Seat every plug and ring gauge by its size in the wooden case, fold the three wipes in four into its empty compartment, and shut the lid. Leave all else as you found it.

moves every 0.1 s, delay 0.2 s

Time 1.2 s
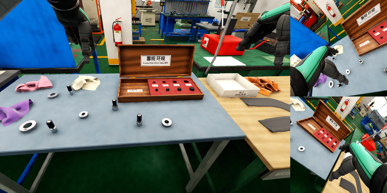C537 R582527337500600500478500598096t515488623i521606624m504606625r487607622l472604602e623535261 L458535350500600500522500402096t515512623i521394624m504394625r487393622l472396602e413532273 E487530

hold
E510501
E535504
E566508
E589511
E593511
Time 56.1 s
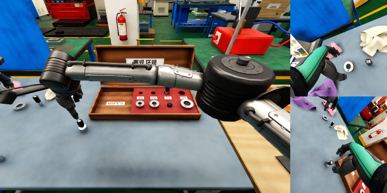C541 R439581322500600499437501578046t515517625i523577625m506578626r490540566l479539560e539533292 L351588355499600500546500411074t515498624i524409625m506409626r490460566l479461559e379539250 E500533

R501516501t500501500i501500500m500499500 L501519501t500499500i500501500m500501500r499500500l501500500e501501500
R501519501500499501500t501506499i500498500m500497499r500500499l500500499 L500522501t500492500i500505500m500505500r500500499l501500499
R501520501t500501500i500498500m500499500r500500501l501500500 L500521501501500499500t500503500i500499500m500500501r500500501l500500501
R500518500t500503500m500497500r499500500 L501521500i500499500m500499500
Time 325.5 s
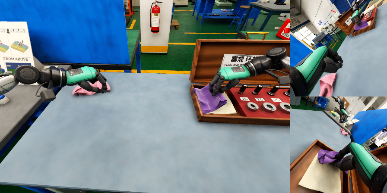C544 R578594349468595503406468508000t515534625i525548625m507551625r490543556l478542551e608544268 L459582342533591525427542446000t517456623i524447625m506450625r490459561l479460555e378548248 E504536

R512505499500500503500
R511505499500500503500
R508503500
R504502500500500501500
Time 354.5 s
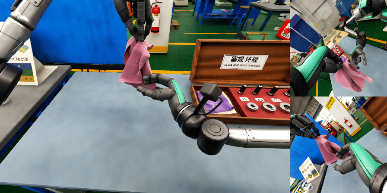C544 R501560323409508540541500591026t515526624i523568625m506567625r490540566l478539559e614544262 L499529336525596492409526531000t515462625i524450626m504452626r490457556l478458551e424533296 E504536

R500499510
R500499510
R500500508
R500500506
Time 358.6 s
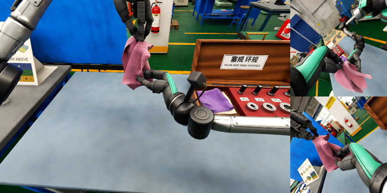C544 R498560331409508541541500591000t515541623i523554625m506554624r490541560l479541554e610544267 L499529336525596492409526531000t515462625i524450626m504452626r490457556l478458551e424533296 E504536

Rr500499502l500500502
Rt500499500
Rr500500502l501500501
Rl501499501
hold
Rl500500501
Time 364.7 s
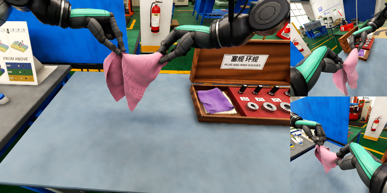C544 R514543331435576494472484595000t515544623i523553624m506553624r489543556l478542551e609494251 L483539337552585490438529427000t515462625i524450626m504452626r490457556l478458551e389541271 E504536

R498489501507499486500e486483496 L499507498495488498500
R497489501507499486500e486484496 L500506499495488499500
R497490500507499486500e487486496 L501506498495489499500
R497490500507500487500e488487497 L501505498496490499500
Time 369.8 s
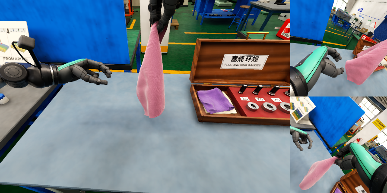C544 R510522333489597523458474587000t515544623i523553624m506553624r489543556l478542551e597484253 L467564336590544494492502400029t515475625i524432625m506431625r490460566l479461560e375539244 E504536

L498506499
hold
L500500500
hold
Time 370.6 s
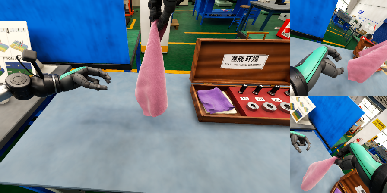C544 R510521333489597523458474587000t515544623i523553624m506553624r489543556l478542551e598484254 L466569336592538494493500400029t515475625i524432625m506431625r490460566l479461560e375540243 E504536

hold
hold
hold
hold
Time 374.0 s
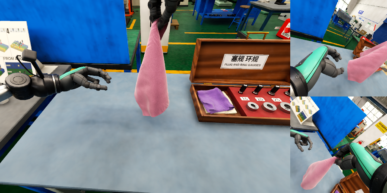C544 R510521332487597522451474584000t515544623i523553624m506553624r489543556l478542551e599486255 L466569336592538494493500400029t515475625i524432625m506431625r490460566l479461560e375540243 E504536

R502500499500489500500
R502499499500487501500
R502500499500486500500
R502500499500486500500
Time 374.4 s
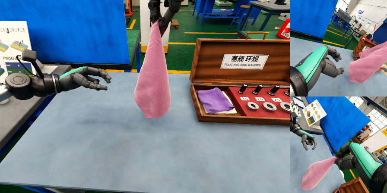C544 R511521332484597520439474575000t514544623i523553624m506553624r489543556l478542551e603491256 L466569336592538494493500400029t515475625i524432625m506431625r490460566l479461560e375540243 E504536

R501499498500485500500e504512507
R501499498500484500500
R502499498500483501500
R503500499499482501500
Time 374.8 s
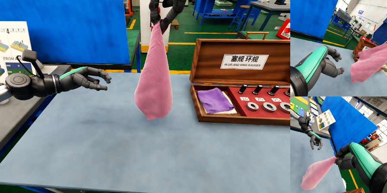C544 R511521331480597517424474560000t514544623i523553624m506553624r489543556l478542551e605497259 L466569336592538494493500400029t515475625i524432625m506431625r490460566l479461560e375540243 E504536

R502500499499482500500
R501500499500482499500e494509512
R501500499500482500500
R502499498500481500500
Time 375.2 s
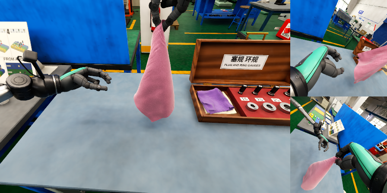C544 R512521331476597510411474538000t514544622i523553624m506553624r489543556l478542551e605504264 L466569336592539494493500400029t515475625i524432625m506431625r490460566l479461560e375540243 E504536

R502500498500481500500
R502500499500482500500
R502500499500482500500e487505513
R501499499500482500500
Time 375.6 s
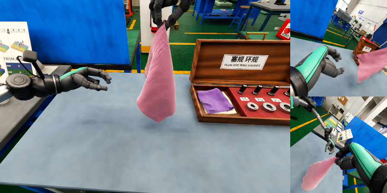C544 R513521330474597503404474512000t514544622i523553624m506553624r489543556l478542551e602508270 L466569336592539494493500400029t515475625i524432625m506431625r490460566l479461560e375540243 E504536

R501499499500482500500
R501500499500482500500e482510516
R502500499500483500500
R502500499499484500500
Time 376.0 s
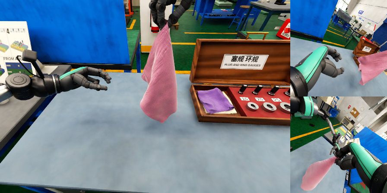C544 R514521329474597496405474482000t514544622i523553624m506554624r489543556l478542551e594512277 L466569336592539494493500400029t515475625i524432625m506431625r490460566l479461560e375540243 E504536

R501500498499485500500e480507513
R501500499500486500500
R501500500500486499500
R501498499500487499500
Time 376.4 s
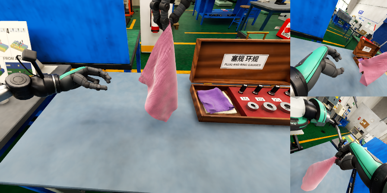C544 R514521328475596490411473463000t514544622i523553624m506554624r489543556l478542551e588513281 L466569336592538494493500400029t515475625i524432625m506431625r490460566l479461560e375540243 E504536

R500499498500488500500
R501500498500489500500i499494498
R501500499500491500500
R501500500500492500500
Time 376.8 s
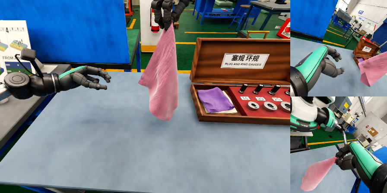C544 R515520328478596486420474447000t514544622i523553624m506554624r489543556l478542551e580513285 L466568336592538494493500400029t515475625i524432625m506431625r490460566l479461560e375540243 E504536

R500500500500493499500
R500500499500495499500
hold
R500499499500499500500
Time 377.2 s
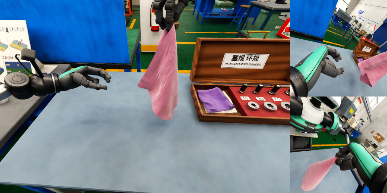C544 R515521327480597483426474438000t514544623i524552624m506554624r489543556l478542551e574513286 L466568336592538494493500400029t515475625i524432625m506431625r490460566l479461560e375540243 E504536

hold
hold
R500500500
hold
hold
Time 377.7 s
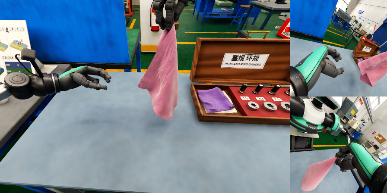C544 R515520327480597483427474437000t514544623i524552624m506554624r489543556l478542551e573513286 L466568336592538494493500400029t515475625i524432625m506431625r490460566l479461560e375540243 E504536

hold
hold
hold
hold
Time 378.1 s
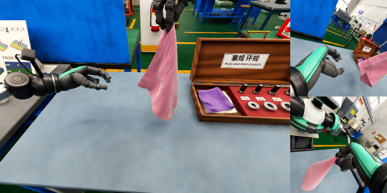C544 R515521327480597483427474437000t514544623i524552624m506554624r489543556l478542551e573513286 L466568336592538494493500400029t515475625i524432625m506431625r490460566l479461560e375540243 E504536

hold
hold
hold
hold
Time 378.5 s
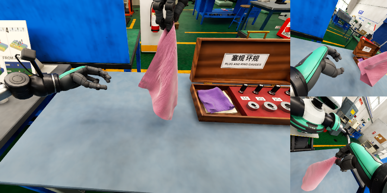C544 R515521327480597483427474437000t514544623i524552624m506554624r489543556l478542551e573513286 L466568336592538494493500400029t515475625i524432625m506431625r490460566l479461560e375540243 E504536

hold
hold
hold
L503498498
L506497497
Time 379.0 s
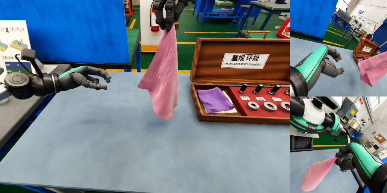C544 R515521327480597483427474437000t514544623i524552624m506554624r489543556l478542551e573513286 L466568336592538494493500400029t515475625i524432625m506431625r490460566l479461560e375540243 E504536

L511494495500499500500
L515493493500499501500
L517492491500499501500
L518491491500499501500
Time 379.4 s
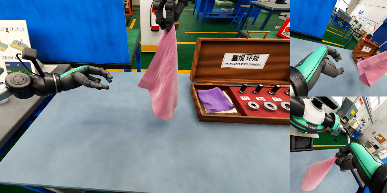C544 R515521327481597483427474437000t514544623i524552624m506554624r489543556l478542551e573513286 L468567334592538495494500400029t515475625i524432625m506431625r490460566l479461560e375540243 E504536

L519491491500498501500
L519491491500498501500
L519491491500499501500
L519491491500499501500
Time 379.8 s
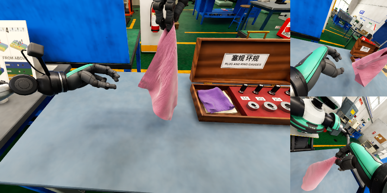C544 R515521327481597483427474437000t514544623i524552624m506554624r489543556l478542551e573513286 L476564331592540496496500400029t515475625i524432625m506431625r490460566l479461560e375539244 E504536

L518491492500499501500
L516492493500498501500
L513493494e502499506
L508495496
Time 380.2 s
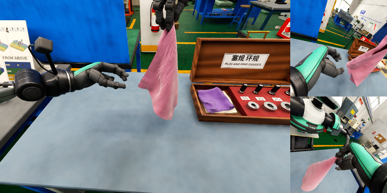C544 R515521327481597483427474437000t514544623i524552624m506554624r489543556l478542551e573513286 L484560327591541497497500400029t515475625i524432625m506431625r490460566l479461560e376540247 E504536

L504497498
hold
L500500500
hold
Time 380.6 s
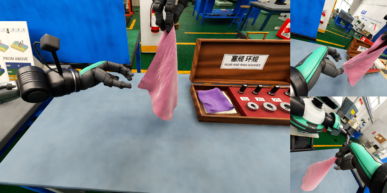C544 R515521327481597483427474437000t514544623i524552624m506554624r489543556l478542551e573513287 L488558325591542499498500400029t515475625i524432625m506431625r490460566l479461560e377540249 E504536

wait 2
L502501500
L504502500
L507503501
L509504502
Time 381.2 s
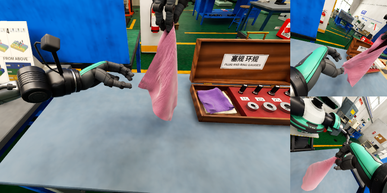C544 R515521327480597483427474437000t514544623i524552624m506554624r489543556l478542551e573513287 L489558325591542499498500400029t515475625i524432625m506431625r490460566l479461560e377541249 E504536

L511504502500499501500
L512504501
L511505500
L510506500
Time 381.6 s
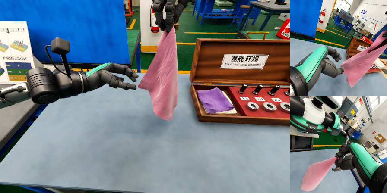C544 R515521327481597483427474437000t514544623i524552624m506554624r489543556l478542551e573513286 L492560326591542499499500400029t515475625i524432625m506431625r490460566l479461560e379543253 E504536

L510505501
L509504501
L507503500
L505502499
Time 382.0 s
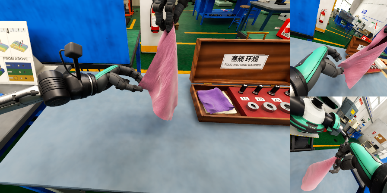C544 R515521327481597483427474437000t514544623i524552624m506554624r489543556l478542551e573513287 L497563326591543499499500400029t515475625i524432625m506431625r490460566l479461560e381547257 E504536

hold
hold
hold
Lt500494500i500504500m500505500
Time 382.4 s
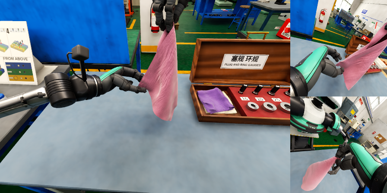C544 R515521327481597483427474437000t514544623i524552624m506554624r489543556l478542551e573513286 L499564326590543499499500400029t515475625i524432625m506431625r490460566l479461560e382549258 E504536

hold
Lt500494500i500504500m500505500
Lt500494500i500504500m500505500
Lt500495500i500504500m500505500
Lt500494500i500504500m500505500
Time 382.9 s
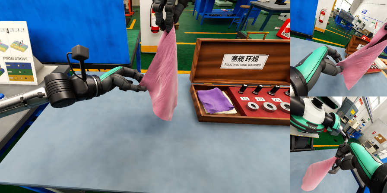C544 R515521327480597483427474437000t514544623i524552624m506554624r489543556l478542551e573513286 L499564326590543499499500400017t515469625i524436625m506437625r490460566l479461560e382549258 E504536

Lt500494500i500504500m500505500
Lt500494500i500504500m500505500
Lt500494500i500505500m500506500
Lt500493500i500505500m500506500
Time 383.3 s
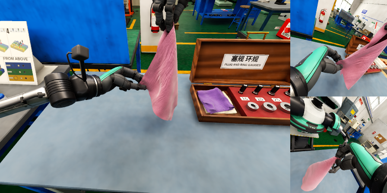C544 R515521327480597483427474437000t514544623i524552624m506554624r489543556l478542551e573513286 L499564326590543499499500400004t515462625i524441625m507443626r490460566l479461560e382549258 E504536

Li500505500m500506499
Lt500494499i500505500m500507499
Li500506499
Li499506498m499503498
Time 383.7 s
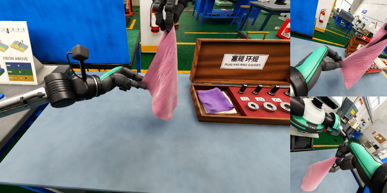C544 R515521327480597483427474437000t514544623i524552624m506554624r489543556l478542551e573513286 L499564326590543499499500400000t515458626i524447626m507447627r490460566l479461560e382549258 E504536

Lt501487496i498504498m498507496l500500499
Lt501480494i497506498m498510495r500500497l500500497
Lt502476491i497509497m499513494l501500497
Lr500500497
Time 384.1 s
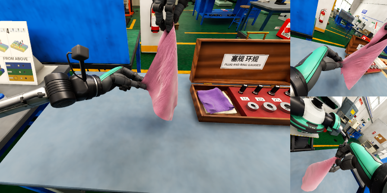C544 R515521327480597483427474437000t514544623i524552624m506554624r489543556l478542551e573513286 L499564326590543499499500400000t515458626i524449625m506448627r490460566l478461559e382549258 E504536

Lr500500497l501499498
Li497509496l501499498
Lr500500497l500500498
Lr500500497l500500498
Ll500500498
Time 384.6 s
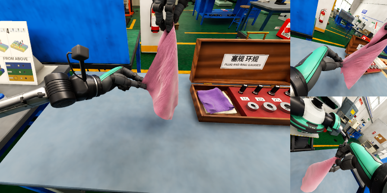C544 R515521327480597483427474437000t514544623i524552624m506554624r489543556l478542551e573513286 L499564326590543499499500400000t515458626i524449626m509449627r490460561l479460555e382549258 E504536

Lr500499497l500499498
Ll500499498
R501500500500502500500 L499499500
R501500499500505500500 L498498500501501502500r499499499l500499499
R502500498500507500500 L497498499501501503500
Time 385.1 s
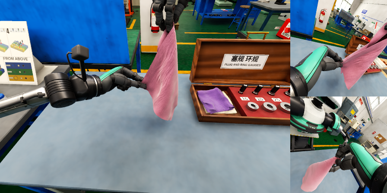C544 R515521327480597483427474437000t514544623i524552624m506554624r489543556l478542551e573513286 L499564326590543499499500400000t515458626i524449626m509449627r490459557l479459552e382549258 E504536

R503500498500508500500 L497498499501500503500r500498499
R503500498500510500500 L496498499502500504500
R503500498500511500500 L496497499502501505500
R503501498500512501500e524501490 L495496499502501505500
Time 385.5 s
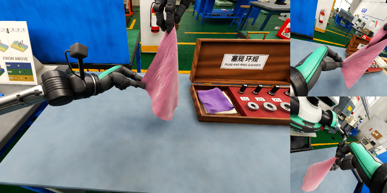C544 R516521327479597485420474445000t514544623i524552624m506554624r489543556l478542551e580514285 L498563326589546499498502400000t515458626i524449626m509449627r490458556l478458551e382547258 E504536

R503501498500513501500 L495496499502501505500
R504501497500514500500 L495496498502501506500
R504501497500515500500 L494496498502501506500
R504502497500516500500 L493495499503501506500
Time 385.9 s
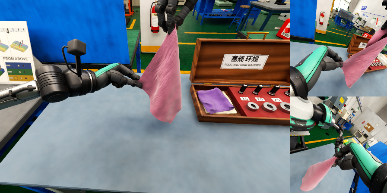C544 R517522327476597489413474459000t514544623i524552624m506554624r489543556l478542551e588515282 L496562326585552500497504400000t515458626i524449626m509449627r490457556l478458551e381545257 E504536

R504502497500516500500 L494495498503502507500
R504502496500517500500 L494495498503502507500
R504502496501518500500 L493494499503501507500
R504503497501518500500e522498481 L493494499503501508500
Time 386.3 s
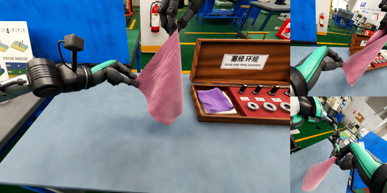C544 R518523326475597494405474481000t515544623i524552624m506553624r489543556l478542551e598516276 L493561325580560500494508400000t515458626i524449626m509449627r490457556l478458551e380543256 E504536

R503503497500518500500e519497482 L493493498503502508500
R503503496500519500500 L493493498504502508500
R504504496500519500500 L493493498504501508500
R504504497500519500500 L493493498503501509500
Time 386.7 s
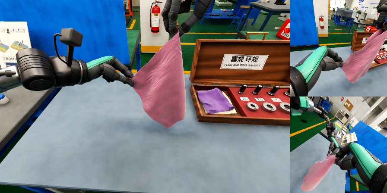C544 R520524325474597502404474507000t515544623i524552624m506553624r489543556l478542551e607516268 L490559325573569502491512401000t515458626i524449626m509449627r490457556l478458551e380541256 E504536

R503503497500518500500 L493492498503502509500
R503504496500518500500e511493482 L493492498504502509500
R503504496500518500500 L493492498504501508500
R503505496500518500500 L493491498504501508500
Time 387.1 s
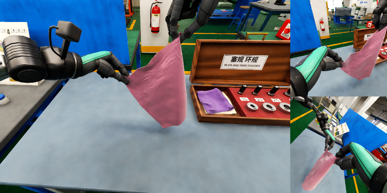C544 R521526324476597509409474534000t515544623i524552624m506553624r489543556l478542551e613516261 L486556324563577504487516402000t515458626i524449626m509449627r490457556l478458551e379539256 E504536

R503505497500518500500 L494490499504502509500
R502505497500517500500 L494492498503502509500
R502505497501517500500 L494492498503501509500
R502505497501516500500 L495491498503501509500
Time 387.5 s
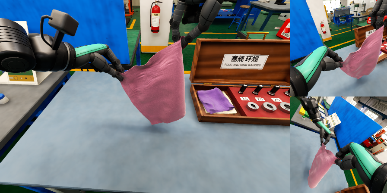C544 R523528322479597515422474557000t515544623i524553624m506552624r489543556l478542551e617513254 L483552324553584508483520404000t515458626i524449626m509449627r490457556l478458551e379537256 E504536

R502505497500515500500 L495491498504502508500
R502506497500515500500e498491496 L495492499504502508500
R501506497500514500500 L495492498503501508500
R501505497500513500500 L496491498503501508500
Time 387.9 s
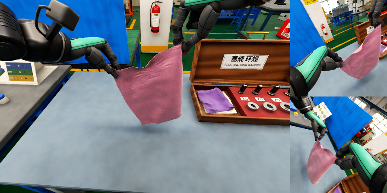C544 R524530321483596520438474574000t515544622i524553625m506552624r489543556l478542551e618511251 L480549323542590511478522405000t515458626i524449626m509449627r490457556l478458551e380535257 E504536

R501506497499512499500 L496491498503501508500
R500505497500511499500 L497492499503501507500
R500505498500510500500 L497492499503502507500
R500505498500509500500 L497492498503502507500
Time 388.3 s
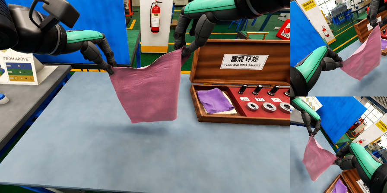C544 R524533320487597523453474585000t515544622i524553625m506552623r489543556l478542551e617508251 L477546323531594515473524407000t515458626i524449626m509449627r490457556l478458551e381534260 E504536

R500505498500509500500 L497493498503501506500
R500505498500508500500 L498493498502501506500
R500504498500506500500 L498493499502501506500
R500504498500505499500 L498494499502501505500t502476491
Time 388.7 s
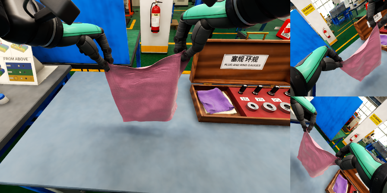C544 R524535319491597524466474590000t515544622i524553625m506552623r489543556l478542551e616506252 L476543322522596519469525408000t515458626i524449626m509449627r490457556l478458551e382533261 E504536

R500504498500505499500 L498495499502501504500
R500503498500504500500 L499495499502501504500
R500502499500503500500 L499496499502500504500e501495502
R500502499 L499497499501500503500
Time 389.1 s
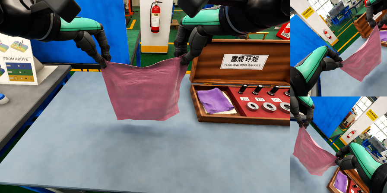C544 R525537318493597525474474593000t516544622i524553625m506552623r489543556l478542551e614505253 L475540322515597522466526410000t515458626i524449626m509449627r490457556l478458551e383532263 E504536

R499502499500501500500 L499497499501500502500
hold
hold
hold
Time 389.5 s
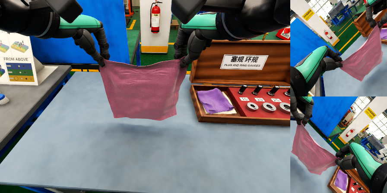C544 R525539318494597525477474594000t516544622i524553625m506552623r489543556l478542551e614505254 L474539322510597524464526410000t515458626i524449626m509449627r490457556l478458551e384530264 E504536

hold
hold
hold
R501502501 L500502501
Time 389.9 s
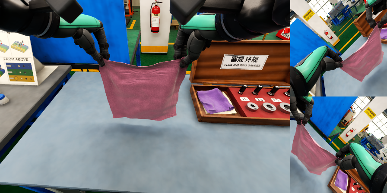C544 R524539318494597525477474594000t516544622i524553625m506552623r489543556l478542551e614505254 L474539322510597524464526410000t515458626i524449626m509449627r490457556l478458551e384530264 E504536

R502506503 L499506503500501501500
R502511507 L499511507
R502515511 L499514511
R502516515 L500515515
R502515518500500501500e499505505 L500515518
